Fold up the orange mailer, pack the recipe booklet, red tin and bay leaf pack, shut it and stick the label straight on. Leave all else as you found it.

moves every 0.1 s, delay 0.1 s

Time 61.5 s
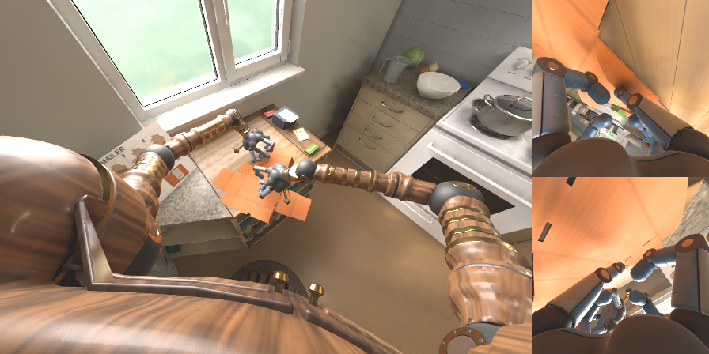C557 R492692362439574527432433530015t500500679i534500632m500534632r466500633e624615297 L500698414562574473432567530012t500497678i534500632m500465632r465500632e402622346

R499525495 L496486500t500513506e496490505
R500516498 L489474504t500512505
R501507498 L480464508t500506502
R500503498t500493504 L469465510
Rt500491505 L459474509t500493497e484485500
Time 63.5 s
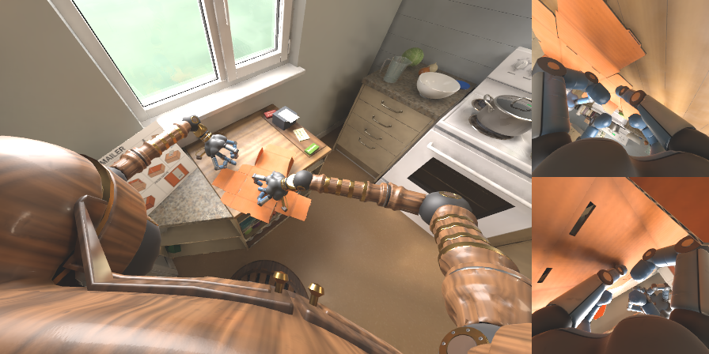C557 R491700360438574528432433530010t500504676i534500632m500534632r466500633e624619296 L454692397561575473432567530015t500500679i534500632m500465632r465500632e369621322

Rt500477511 L507517497
Rt500476511 L507518496
Rt500475511 L507513496
Rt500476510 L507505496
Rt500475510 L507500497
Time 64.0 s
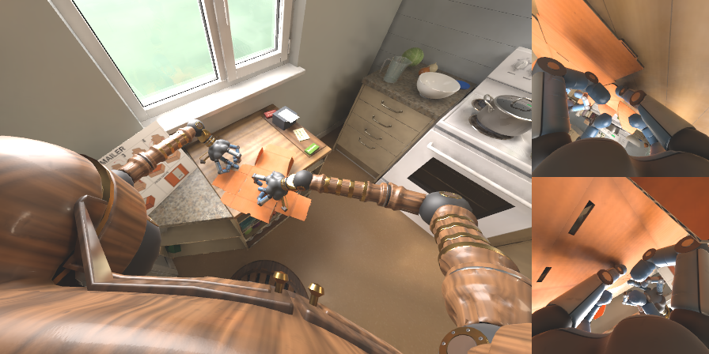C557 R491700360438574528433432530011t500503677i534500632m500534632r466500633e624618296 L458700396561574473432567530015t500499678i534500632m500465632r465500632e373626321

Rt500474511 L507499497
Rt500475511 L508499496
Rt500474512 L507498496e501498504
Rt500475511 L506496497
L505494497
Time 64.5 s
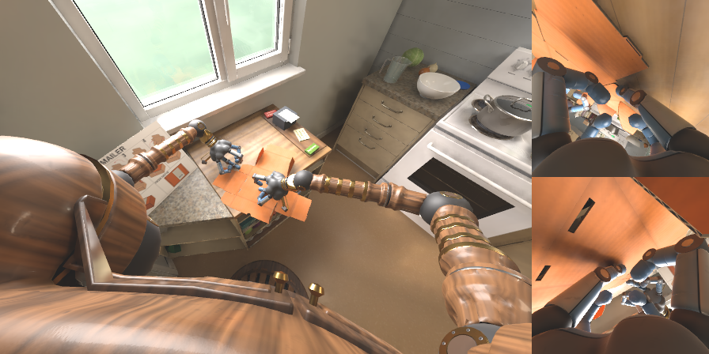C557 R491700360438574528432433530012t500502677i534500632m500534632r466500633e624618296 L459699396561575474431566530017t500502680i534500632m500465632r465500632e372625322

Rt500474511 L505491497t500497499
L505487496t500495498
L507485496t500493497
L509485495t500493497
L511486494t500492496
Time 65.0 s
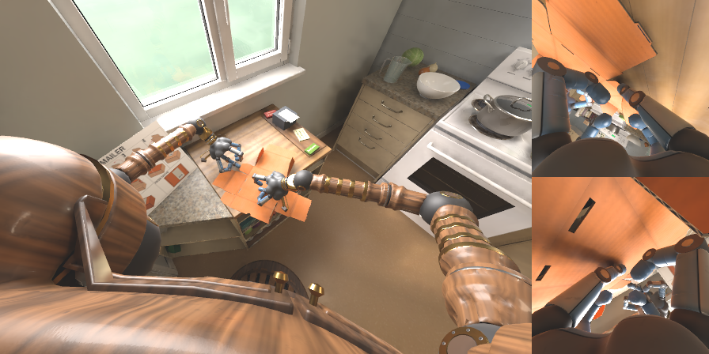C557 R491700360438574527432433530012t500502677i534500632m500534632r466500633e624618296 L460693395561575474431566530019t500504681i534500632m500465632r465500632e371623322

L513487493t500493496
L508491495t500491495
L496497501t500495497e500496504
L486506506t500503501
L482518507t500506503
